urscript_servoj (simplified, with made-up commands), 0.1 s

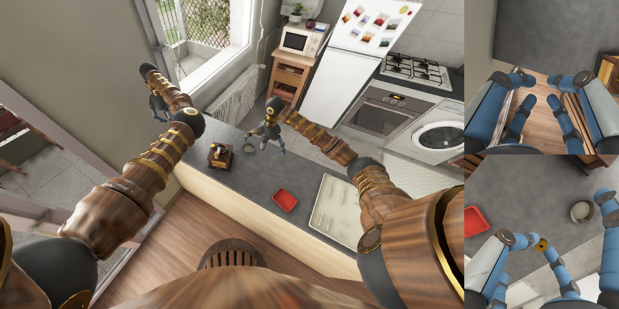R joints 49 55 -85 100 56 -100 73, 667 -211 1121, 0 1 -100, 90 -44 -1, 17, tips 0 -19 179, 116 0 177, 0 18 178, -116 0 177. L joints -21 72 78 61 -68 -91 83, 852 342 1182, 0 0 -100, 51 -86 0, 33, tips 0 26 179, 27 0 179, 0 -27 179, -27 0 179. Torso joints 633. Base. Camera 111 -5 1865, 56 -2 -83, -4 -100 0
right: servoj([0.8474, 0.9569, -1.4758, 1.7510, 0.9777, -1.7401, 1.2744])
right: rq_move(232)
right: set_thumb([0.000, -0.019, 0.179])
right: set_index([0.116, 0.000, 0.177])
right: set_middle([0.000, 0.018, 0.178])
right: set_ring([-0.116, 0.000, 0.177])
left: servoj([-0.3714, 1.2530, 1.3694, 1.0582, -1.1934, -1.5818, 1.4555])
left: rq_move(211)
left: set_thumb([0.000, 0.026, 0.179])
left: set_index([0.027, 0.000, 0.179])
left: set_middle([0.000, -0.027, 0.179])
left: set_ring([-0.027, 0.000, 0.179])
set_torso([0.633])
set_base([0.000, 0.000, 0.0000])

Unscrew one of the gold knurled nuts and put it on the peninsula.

right: servoj([0.9186, 0.9209, -1.5268, 1.7214, 0.9295, -1.6915, 1.2457])
right: rq_move(252)
right: set_thumb([0.000, -0.010, 0.174])
right: set_middle([0.000, 0.006, 0.172])
left: servoj([-0.3707, 1.2528, 1.3693, 1.0569, -1.1934, -1.5811, 1.4561])
left: set_thumb([0.000, 0.027, 0.179])
left: set_index([0.027, 0.000, 0.178])
left: set_middle([0.000, -0.027, 0.178])
set_base([0.000, 0.000, 0.0001])
